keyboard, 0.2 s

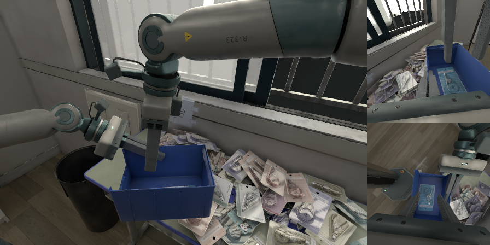R -74 304 340, -17 99 0, -3 0 100, 57. L -69 377 424, 87 50 3, 6 -3 -100, 3. Camera 610, 0 53 85, 100 0 0

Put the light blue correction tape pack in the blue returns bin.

R> r5 w1 L> x3
